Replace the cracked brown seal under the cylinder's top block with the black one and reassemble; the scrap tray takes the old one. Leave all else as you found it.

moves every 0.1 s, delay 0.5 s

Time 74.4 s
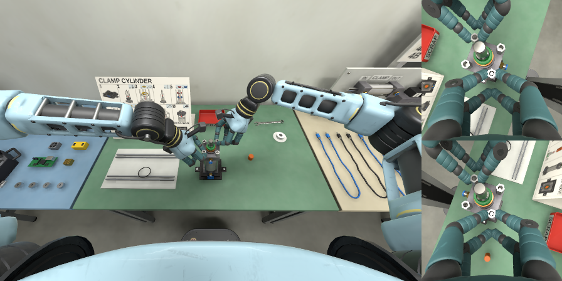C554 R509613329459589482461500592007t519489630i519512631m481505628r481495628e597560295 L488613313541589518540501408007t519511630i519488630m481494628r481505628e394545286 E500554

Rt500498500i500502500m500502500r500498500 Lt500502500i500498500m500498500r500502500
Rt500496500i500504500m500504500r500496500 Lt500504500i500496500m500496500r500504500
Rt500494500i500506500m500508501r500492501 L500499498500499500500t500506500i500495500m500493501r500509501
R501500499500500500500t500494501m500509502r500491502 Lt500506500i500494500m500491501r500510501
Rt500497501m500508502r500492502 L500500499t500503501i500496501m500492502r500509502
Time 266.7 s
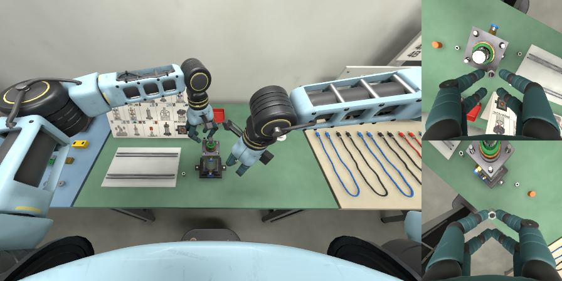C554 R521604301494600506571500570007t518489630i519512631m481506628r481494628e599535289 L491611333503600492408500461023t519519631i519481631m481483630r481517630e421554303 E500554

R469505530 L473488522492488494500
R462506537t500511496i500482491m500491496r500509496 L469487527493491494500
R467505532 L474489523494494495500
R479503520 L484493514
hold
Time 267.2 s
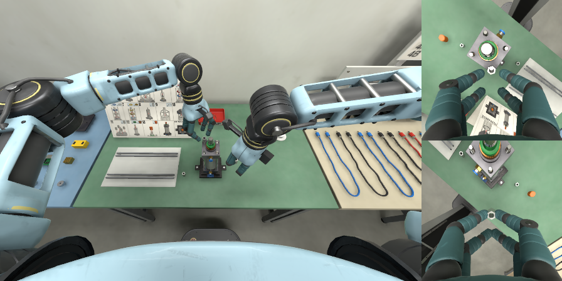C554 R521604301494600506571500570007t518488631i519511631m481506628r481494628e598535289 L489608334513598483420500440023t519520631i519480631m481481631r481519631e417554302 E500554

Rt500510496i500484492m500493496r500507496
Ri500485493m500493497r500507497 L501499498
Rm500494497r500506497
hold
hold
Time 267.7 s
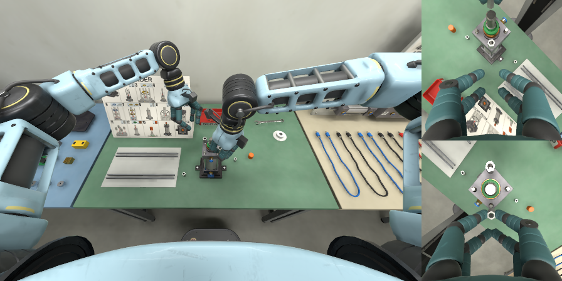C555 R509606313495600505571500570007t518488631i519511630m481506628r481494628e586536297 L479604342524594475428500430023t519520631i519481631m481481631r481520631e414555300 E500554

hold
hold
hold
hold
R499505499
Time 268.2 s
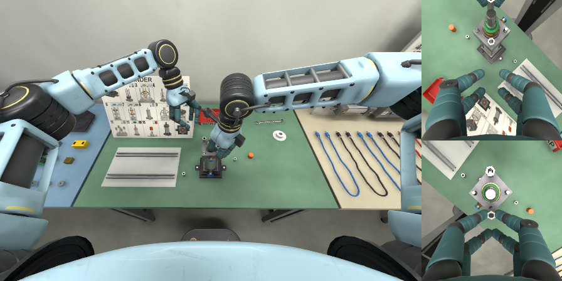C554 R508606314494600506571500570007t518488631i519511630m481506628r481494628e585536298 L478604343524594475428500430023t519520631i519480631m481481631r481520631e413555300 E500554

R499510498
R499511498
R499508498
R500506499
R500505499500502500500
R499504498500511500500
R497502497500521500500e493497502
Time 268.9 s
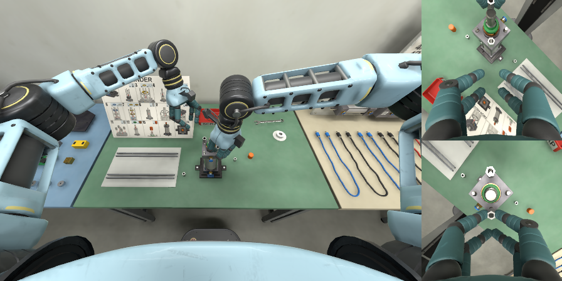C554 R508608314494600506571500570007t518488631i519511630m481506628r481494628e585537298 L478604343524594475428500430023t519520631i519480631m481481631r481520631e414555300 E500554

R496501496500528500500
R495501496500530500500
R497500497500522500500
R498500498t500511496i500483492m500492496r500508496
R499500499500505500500
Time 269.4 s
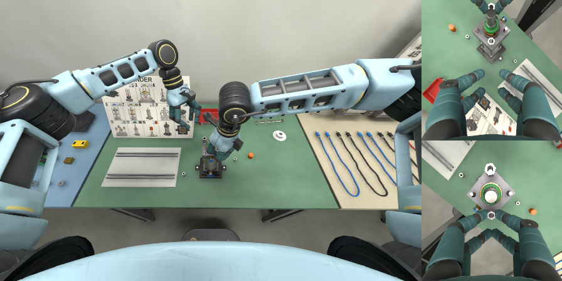C554 R508610314494600506572500569007t518488631i519511630m481506628r481494628e584538299 L478604343524594475428500430023t519520631i519481631m481481631r481520631e414555300 E500554

Ri500482492m500491496r500509496
Rm500492496r500508496
Ri500483492
hold
hold
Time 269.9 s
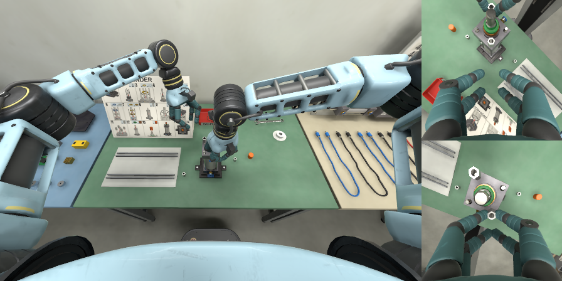C554 R506611313496600508592500540007t518488631i519512631m481506628r481494628e582536299 L478604343524594475428500430023t519520631i519481631m481481631r481520631e414555300 E500554

Rt500505499i500492497m500496499r500504499
Rt500499500i500499500m500499500r500501500
Rt500498500i500502500m500502500r500498500
R500501499t500496500i500504500m500504500r500496500
Rt500493500i500507500m500508501r500492501
Ri500507500m500509502r500491502
Rt500497500i500503500m500508502r500492502
Rr500494501
R501499499502494501500m500503501
R503500500506484503500m500502500
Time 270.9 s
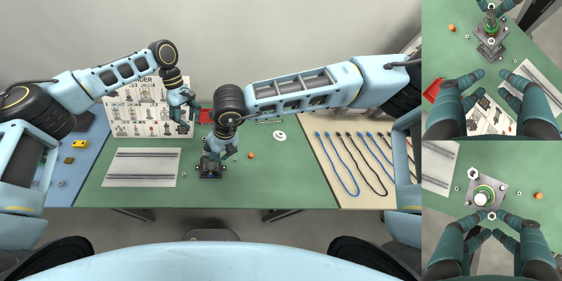C554 R506611313496600508592500538014t518485631i519515631m481509629r481491629e581536299 L478604343524594475428500430023t519520631i519481631m481481631r481520631e414555300 E500554

R504501501509475505500e517501493 L505502492499491498500
R505501502511469507500 L514507479497476496500
R505501502511467508500m500501500 L521511466496462493500e468508484
R505501502510467509500 L525513459495454491500
R505501502509467510500 L521514463496459491500
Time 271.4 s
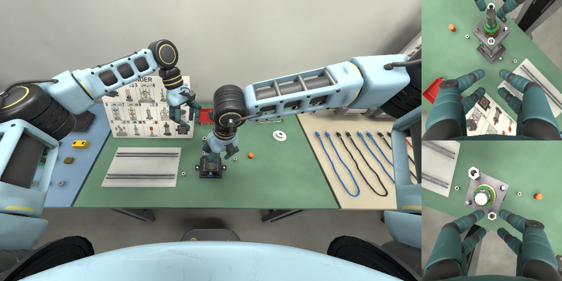C554 R506611313496600509591500542023t518480631i519520631m481518631r481481631e582536299 L478604343524594475428500430023t519520631i519481631m481481631r481520631e414555300 E500554

R505501503508467511500 L514514475497474494500
R506502503507467512500 L507513488
R506502504505467512500 L503510496
R505501504504473510500 L501507499
R503500502503483507500 L500503499
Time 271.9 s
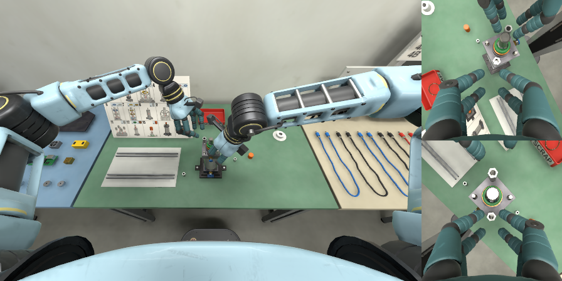C554 R508611314479596518564500576023t518480631i519520631m481519631r481481631e591538295 L485608334538591485463501407023t519520631i519480631m481481631r481520631e405557296 E500554

hold
L499500498
hold
hold
hold
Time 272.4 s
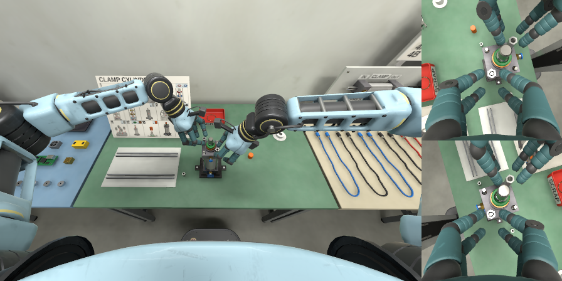C554 R509612316458590511525500597023t518480631i519520631m481519631r481481631e603545288 L488612330544589490478500402023t519520631i519480631m481481631r481520631e400560292 E500554

R500500499
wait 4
L501500499
R500500498
hold
hold
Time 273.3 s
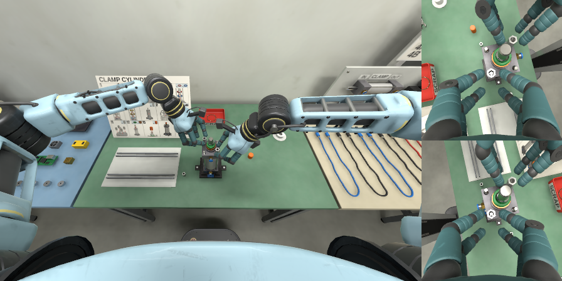C554 R509612316455589510522500598023t518480631i519520631m481519631r481481631e605547287 L488612330544589490478500402023t519520631i519480631m481481631r481520631e400560292 E500554

Rt500506499i500495500m500496500r500504500 Lt500494500i500504500m500505500r500495500
hold
Rt500506500i500495500m500496500r500504500 Lt500494500i500504500r500495500
Rt500504500i500495500m500496500r500504500 Lt500496500i500504500m500505500r500495500
Ri500496500m500496500r500504500 Li500504500r500496500
Rt500503499i500496499m500497499r500503499 Lt500499499i500504500
Rt500509496i500487494m500488495r500511495 Lt500493497i500508497m500508497r500492497
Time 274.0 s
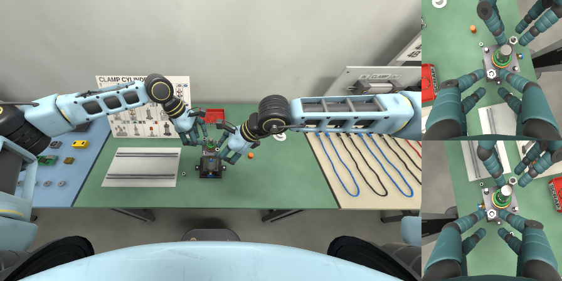C554 R509612316455589510522500598018t518483631i519518631m481518631r481483631e605547287 L488613330544589490478500402018t519517631i519482631m481483631r481518631e400560293 E500554

Rt500514493i500478489m500481490r500519490 Lt500487494i500516492m500515492r500484492
R499500499500503500500t500516492i500476487m500480489r500520489 L500499500500503500500t500485493i500520490m500518490r500481490
R498500495500521499500t500516492i500475487 L501499504500521500500t500486494i500518491m500513493r500487493
R496500491500542499500m500485492r500515492e489488508 L503499508500541500500t500486494i500519491m500513494r500486493
R494499489500557500500 L506499510500557500500t500485494i500520490m500514493r500485492
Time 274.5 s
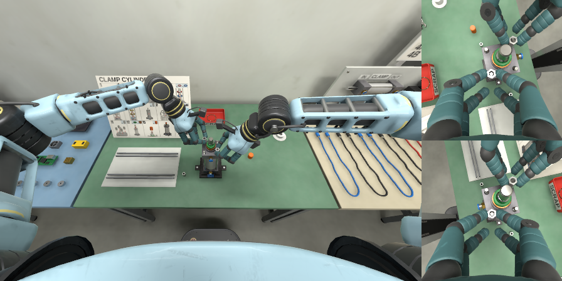C554 R509612316455589510522500598010t518488631i519514631m481512630r481488630e605547287 L488613330544589490478500402010t519513631i519486631m481488631r481512631e400560293 E500554

R492499489500564501500t500515493 L509499510500564500500
R490499491501567501500 L511499508500566499500t500486494m500513493r500486493e569498525
R489499493501564501500t500511495i500481491m500488494r500512494 L512499506500563499500t500490495i500514493m500510495r500490495e569495519
R491499495501545501500t500504498i500494497m500496498r500504498 L509499503500545500500t500496498i500505498m500503498r500497498e551495511
R496499497501521501500t500499500i500502500m500501500r500499500 L505499500500520500500t500501500i500499500m500499500r500501500e525498505
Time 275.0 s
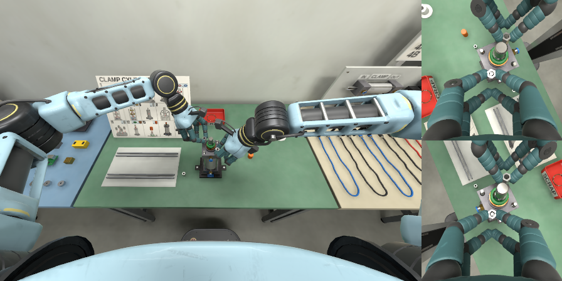C554 R509612315461590522547499588007t518489630i519512631m481505627r481495627e604545289 L489613331539589478452500412007t519511631i519488630m481494628r481505628e404561296 E500554

R502499499501487501500t500497500i500503500m500503500r500497500 L498499497501487501500t500503500i500497500m500497500r500503500e487500498
R508500502500461500500t500496500i500505500m500505500r500495500 L493499495501461501500t500504500i500495500m500495500r500505500
R510500504500443500500 L490499493501444500500t500506499i500493500m500492501r500509501
R510499506500437500500t500497500m500505501r500495501e550502467 L490499491500436500500t500505500i500496501m500491502r500509502e436501477
R508499508500434501500t500497500m500506502r500494502e538503472 L490499488499434499500m500493502r500508502e438497472
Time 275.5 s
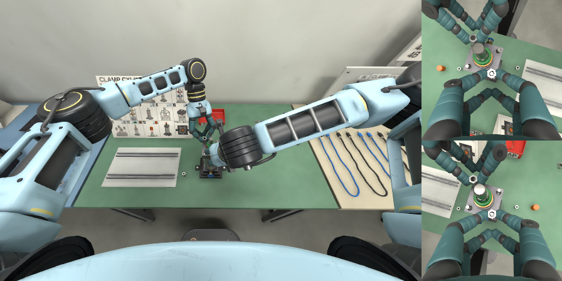C554 R506612312489589543597500525009t518488630i519513631m481506628r481494628e586543299 L492613333512589456403500475009t519512631i519487630m481494628r481506629e429561304 E500554

R506498511501437502500t501503501i500496500m500502503r500498503e525505481 L492499487499437499500t500496501i500504501m500501502r500499502
R503498509501455503500t501503501 L495499490499454498500i500505500m500502501r500497501
Rt500503501 L498498494t500495500i500505500m500504501
R501498502500491501500t500504500i500496500m500497501r500503501 L499499497t500495500i500506500m500504500r500496500
R501499500500497500500t500502499i500498499m500498499r500502499 Lt500495498i500507498m500507498r500493498
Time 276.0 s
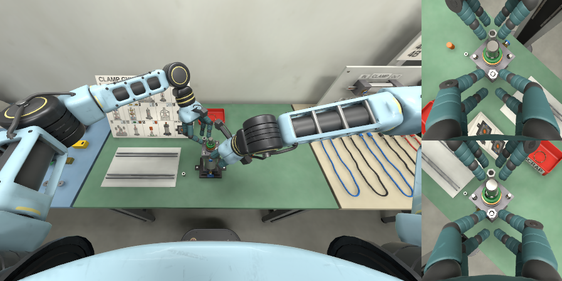C554 R508612313467590529565500576019t518483630i519518631m481512628r481488628e598543292 L489613332533590471434500425022t519519631i519481631m481485630r481515630e414561300 E500554

R500499499t500507497i500489496m500489496r500510496 Lt500489495i500515493m500515493r500484493
Rt500513494i500481491m500481491r500518491 Lt500484492i500523488m500521488r500478488
Rt500516492i500476488m500478488r500521488 Lt500486494i500521489m500516491r500484491
R500499498500504500500m500483490r500517490 L500499499500503500500t500485493i500522488m500516491r500484491
R499499494500521500500t500516493r500517491 L501499503500521500500i500524488m500517491r500483491
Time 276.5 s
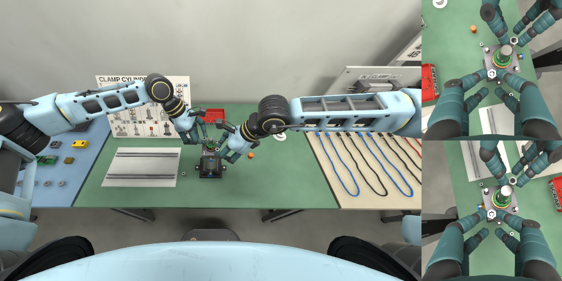C554 R509612316455589510522500598011t519487631i519514631m481513631r481488631e604545288 L488612330544589490478500402011t519513632i519487631m481488631r481512631e400559293 E500554

R497500491500542500500 L503499507500542500500i500524487r500483490
R494500489500557500500t500515493 L506499509500557500500
R492500489500564500500 L509499509500564500500
R489499490501567501500e449493533 L511499507500566500500e569498525
R488499492501564501500t500512495i500482491m500487493r500513493e440495533 L511499505500563500500t499488495i500518491m500513493r500487493e569495518
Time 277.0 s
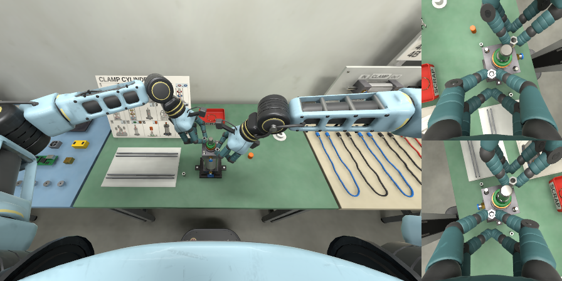C554 R509612316456589511524500597007t519488630i519512630m481505628r481494628e604545288 L488613330544589489476500403007t519511630i519488631m481494628r481505628e400560293 E500554

R491499495502546501500t500504499i500494498m500496498r500504498 L509499503500545500500t500496499i500506498m500504498r500495498
R496499497501521500500t500499500i500501500m500501500r500499500 L504499500500520500500t500501500i500499500m500499500r500501500
R502499500501487500500t500497500i500503500m500503500r500497500 L498499498501487500500t500503500i500497500m500497500r500503500
R507500502500460500500t500495500i500505500m500505500r500495500 L492499496501461500500t500504500i500495500m500495500r500505500
R510500504500443500500t500494500i500506500m500509501r500492501 L490499493501444500500t500506500i500493500m500492501r500509501e439502483
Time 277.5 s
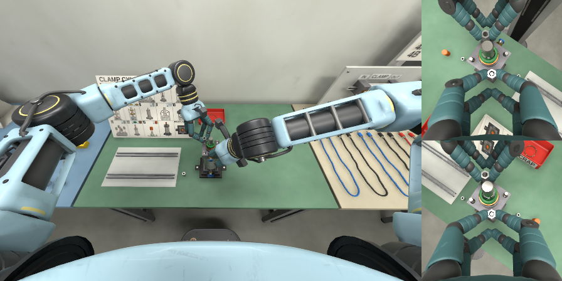C554 R507612313478590538587500549007t519489630i519512630m481505628r481494628e595542294 L491613333522589460413500451007t519512630i519488630m481495628r481505628e419561302 E500554

R511499506500437500500i500504500m500509502r500491502 L489499490500436500500i500495500m500491502r500509502e436499478
R509499508500434501500m500508502r500493502 L491499488500434499500t500502500m500493502r500508502e438496473
R506498510500437502500t500503501i500496501m500499502r500501502 L492499487499437499500t500496500i500504500m500501501r500499501
R503498509501455503500i500496500m500498501r500502501 L495499490499454498500m500503501r500497501
R501498506501475503500t500504500i500496500m500496500r500503500 Lt500495500
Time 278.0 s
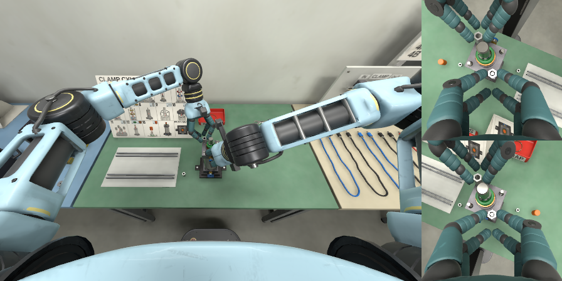C555 R507612313479589539588500547016t519484630i519516630m481509628r481490628e589542297 L491613333521589460412500453015t519516631i519484631m481490629r481509629e425561303 E500554

Rt500505500i500495500m500496500r500504500 Lt500495500i500504500m500504500r500496500
R501500500500497500500t500505500 Li500504500m500503500
Rt500504498i500495498m500494498r500506498 Lt500498499i500503499m500504499r500496499
Rt500509496i500486494m500486494r500514494 Lt500493496i500511495m500511495r500489495
R500499499t500514493i500478488m500479489r500521489 Lt499487493i500520490m500519490r500481490
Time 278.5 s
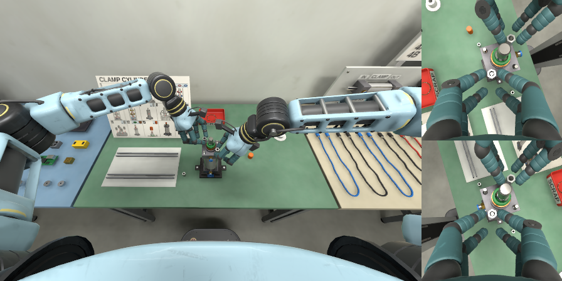C554 R509612316456589512526500597016t519484631i519516631m481515631r481486631e604544288 L488613330543589489474500403015t519516631i519484631m481486631r481514631e402560294 E500554

R500499498500504500500t500514493i500478488m500482490 L500499499500503500500t500485493i500523488m500520489r500480489
R499499494500522500500t500514493i500478488r500516490 L501499503500521500500r500482490
R497499490500542500500t500515493i500477488m500482490r500517490 L503499507500541501500
R494499488500557500500 L506499509500557500500
R492499489500564500500 L509499509500564500500
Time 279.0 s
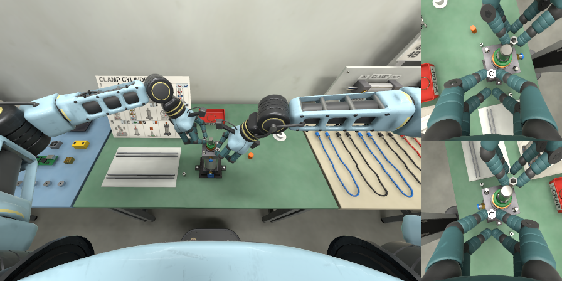C554 R509612316455589509521500598008t519488630i519512630m481506629r481494629e604545288 L488613330544589490478500402008t519512630i519487630m481494629r481506629e400560293 E500554

R489499490501567501500e448493532 L511499507500566499500e570498523
R489499492502564501500t500511495i500482492m500486493r500513493e440495533 L512499505500563499500t499489495i500517492m500513493r500487493e569494520
R491499494502545501500t500504499i500494498m500495498r500505498 L509498502500545500500t500496499i500506498m500505498r500495498
R496499497501521501500t500499500i500501500m500501500r500499500 L504498500501520500500t500501500i500499500m500499500r500501500
R502499499500487500500t500497500i500503500m500503500r500497500 L498499498501487501500t500503500i500497500m500497500r500503500
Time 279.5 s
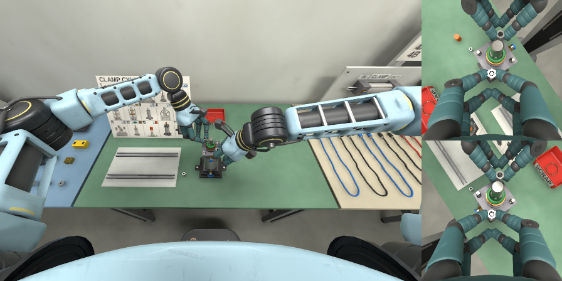C554 R508613314465590528562500578007t519489630i519512630m481505628r481495628e601542289 L489613332535589471437499422007t519512630i519488630m481495628r481505628e409561298 E500554

R507499501500461500500t500495500i500505500m500505500r500495500 L493499495501461500500t500504500i500495500m500495500r500505500
R510500504500443500500t500494500i500506500m500509501r500491501 L490500493501444500500
R510499507500436501500i500504500m500509502r500491502e551504467 L489499491500436500500t500502500i500498500m500496500r500504500e435500477
R509499509501434501500t500498501m500508502r500492502 L490499489500434499500t500502500i500498500m500494501r500506501
R506498511501438502500t500503501i500496501m500498502r500501502 L492499487499437499500t500497501i500503501m500500503r500500503
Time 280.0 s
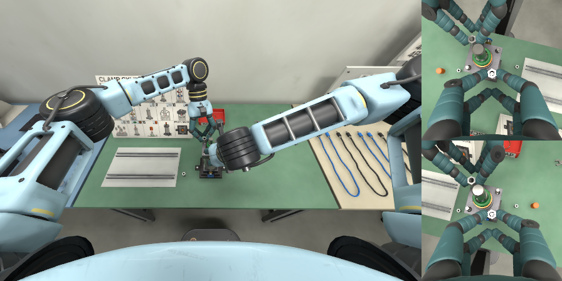C555 R506612312489589544597500524009t519487630i519513631m481506629r481494629e583540299 L492613333511589455403500476009t519513630i519487630m481494629r481506629e431560304 E500554

R503498508501455502500m500497501r500503501 L495498489499454498500m500500502r500500502
R501498505t500505500i500496500m500495500r500504500 Lt500496500m500502501r500498501
Rt500505500i500495500m500496500r500504500 Li500502500m500499500r500501500
Rt500503499i500495498m500495498r500504499 Lt499495498i500507497m500507497r500493497
Rt500508497i500487495m500487495r500512495 Lt499490496i500516493m500516493r500484493
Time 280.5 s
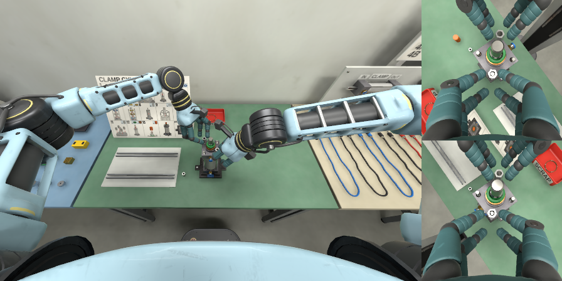C554 R509613314462590522550500587022t519481631i519519631m481517631r481483630e601542290 L489613331538590478450500414019t519518630i519483630m481487629r481513629e409561298 E500554

Rt500513494i500479490m500480490r500520490 Lt500485493i500524488m500523488r500477488
Rt500516492i500476487m500479488r500522488 Lt500485493i500523488m500519490r500481490
R500499498500503500500r500518490 L500500500500503500500t500485493i500523488
R499499494500521500500t500515493i500477488m500482490r500518490 L501500503500521500500
R497500490500541500500i500476488 L503500507500542500500
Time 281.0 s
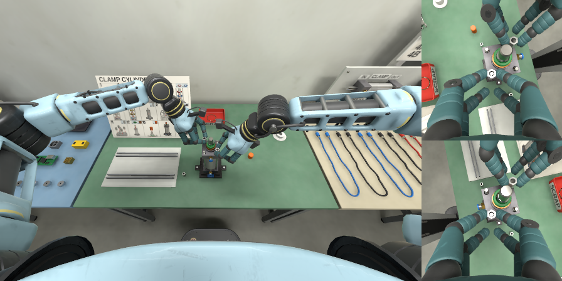C554 R509612316456589510522500598010t519487631i519513631m481510630r481489631e604544288 L488613330544589490478500402009t519513630i519487631m481490629r481509630e400560292 E500554

R494500488500557500500i500476487m500482489 L506500509500557500500e549502526
R492500489500564500500e463489525 L509500509500564500500
R489499490501567501500e448491532 L511499508500566500500
R489499492501564501500t500511496i500482492m500486493r500514493e440494532 L511499506500563500500t500489495i500517492m500514493r500486493
R491499494502546501500t500504499i500494498m500495498r500505498 L509499503500545500500t500496499i500506498m500505498r500495498
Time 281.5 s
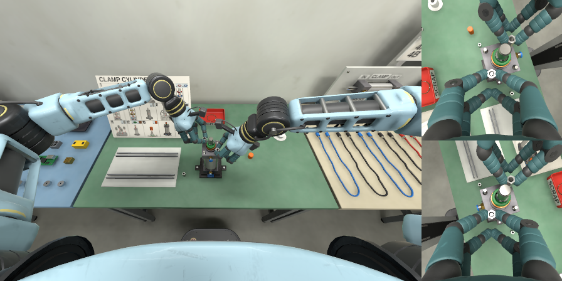C554 R509612316458589515533500594007t519488630i519512630m481505628r481494628e604543288 L488613330543589485467500406007t519511630i519488630m481495628r481505628e401560293 E500554

R496499497501521501500t500499500i500501500m500501500r500499500 L504499500501520500500t500501500i500499500m500499500r500501500
R502499499501487500500t500497500i500503500m500503500r500497500 L498499498501487500500t500503500i500497500m500497500r500503500
R507500502500460500500t500495500i500505500m500505500r500495500 L493500495501460500500t500504500i500495500m500495500r500505500
R510500504500444500500t500493500i500506500m500510501r500492501 L490500493501443500500t500506500i500494500m500491501r500509501
R510500506500437500500t500496500m500510501r500491501 L489499491500436500500m500491502r500509502e436500478
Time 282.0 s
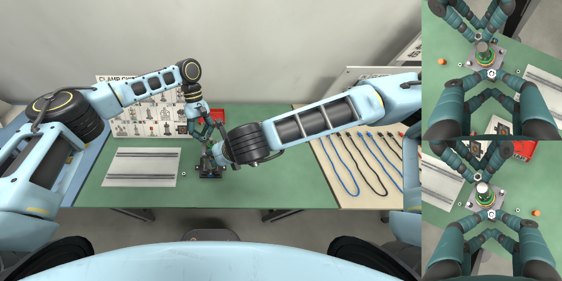C554 R506612313485590542594500534007t519488630i519512631m481505629r481494629e589539297 L491613333515589456406500466007t519512630i519488630m481494628r481505628e425560304 E500554

R509499508500435501500m500508501r500493501 L490498488500434500500t500502501m500493502r500508502
R506498510501437502500t500504500i500495500m500498501r500502501 L492498487499437499500t500496500i500504500m500502501r500498501
R503497509501455503500i500495500m500498501r500503501 L495498490499455498500i500504501m500503501r500497501
R501498506501475502500i500495500m500497501 L498499494499475498500t500495500m500504500r500496500
R500499502t500504500i500495500m500496500r500504500 Lt500496500i500504500m500503500r500497500
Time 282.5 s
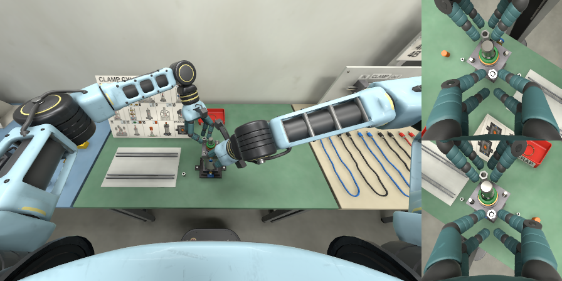C554 R507613313473590535578500562020t519481631i519518631m481513630r481487630e593540295 L490613333528590465422500438019t519518631i519482631m481487629r481513629e420561302 E500554

Rr500503500 Lt500496500i500505500
Rt500504501 L500499498t500497499i500507498m500506498r500493498
Rt500504498i500491496m500492497r500508497 Lt500491496i500515494m500515494r500485494
Rt500510495i500481491m500484492r500516492 Lt500486492i500523487m500522488r500478488
R500500498500503500500t500513493i500477487m500480489r500520489 L500499499500504500500t500486493i500523487
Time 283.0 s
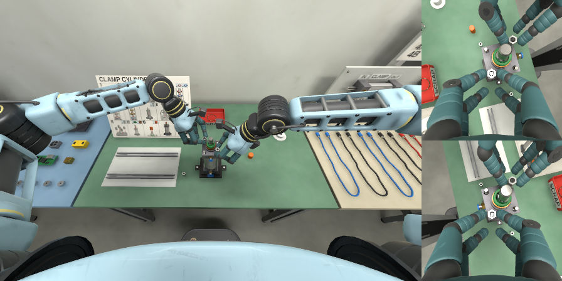C554 R509612316456589510523500597014t519485631i519515631m481514631r481486631e604543288 L488613330544589490477500403013t519514631i519485631m481487631r481513631e401560293 E500554

R499500494500521500500e496490501 L501499503500521500500t500486494i500523488m500518490r500482490
R497499490500542500500t500513494i500477488m500484491r500516491 L503499507500542500500t500485494i500524488m500518490r500482490
R494499488500557500500 L506499509500557500500i500524487
R492499488500564500500r500517491 L509499509500564500500r500481489
R489499490501567501500m500484491 L511499507500566499500e567498523
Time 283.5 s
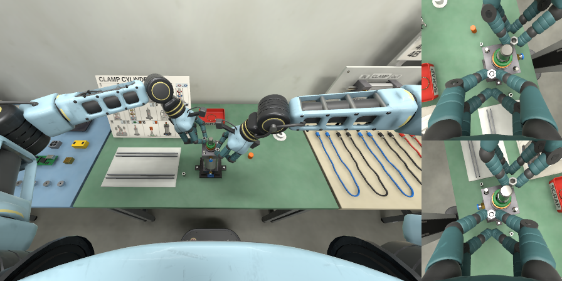C554 R509612316456589510522500598008t519488630i519511631m481506628r481494628e604543287 L488613330544589490478500402007t519512630i519488631m481495628r481505629e400560292 E500554

R488499492501564501500t500510495i500482491m500487493r500513493 L511499505500563499500t500489495i500518491m500514493r500486493e569494519
R491499494502546501500t500504499i500494498m500496498r500504498 L508499502500545500500t500496499i500506498m500505498r500495498e551495511
Rt500499500i500501500m500501500r500499500 Lt500501500i500499500m500499500r500501500
Rt500497500i500503500m500503500r500497500 Lt500503500i500497500m500497500r500503500
R499499498500502500500t500495500i500505500m500505500r500495500 Lt500505500i500495500m500495500r500505500
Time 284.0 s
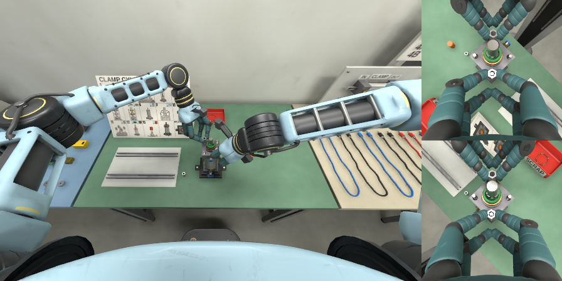C554 R508613314471590533576500565007t519488630i519511630m481505628r481495628e598539291 L490613333529589465424499436007t519512630i519489631m481495628r481505628e414561300 E500554

L500499499501500500500t500507500i500494500m500491501r500509501
Rt500499500i500504500m500505501r500495501 Lt500504500m500491501r500509501
Rt500499501m500506502r500494502 Lm500492501r500508501
Ri500502500m500506502r500493502 Lm500495501r500505501
R502500500500488500500m500506501 L497500497500488500500
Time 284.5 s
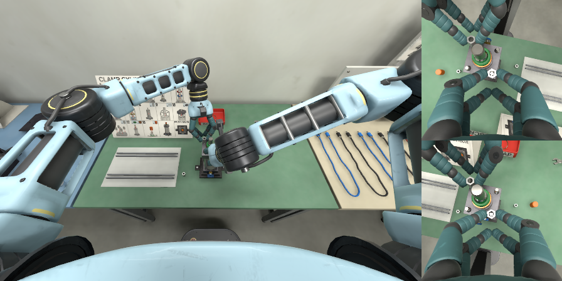C554 R506612312490589545598500521011t519486630i519513631m481508629r481493629e582538300 L492613333509589455402500479011t519514631i519486631m481493629r481507629e432560305 E500554

R506500502500468500500t500499500i500501500m500504501r500496501 L493500496500468500500
R510500504500450500500m500503501e551502473 L490500494500450500500
R511500505500439500500r500498500e553502468 L489499492500439500500e436501480
R510499507500435501500 L490498489500435499500e435498474
R507498509500434501500r500499500 L491498487500434499500e440494471
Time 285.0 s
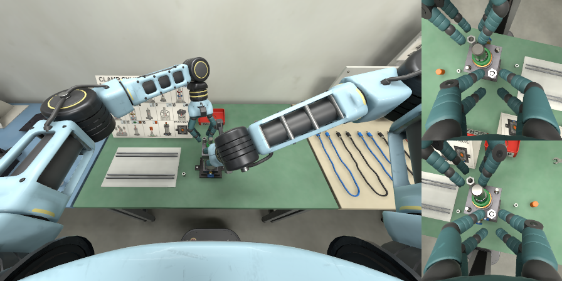C554 R505612312490589544598500522020t519482631i519518631m481516630r481484630e582538300 L492613334510589456402500478023t519520631i519481631m481482630r481518630e431560305 E500554

R504497510501446502500t500504500i500496500m500495500r500504500 L494498488499445498500t500496500i500505500m500504500r500496500
R502497507501466503500 L496498492499465498500
R501498504501484502500t500504500i500496500m500495500r500504500 Lt500496500i500505500m500504500r500496500
Rt500504500i500496500m500495500r500504500 L500499498t500496500i500505500m500504500r500496500
R500500499t500504500i500496500r500504500 Lt500496500i500504500m500504500r500496500
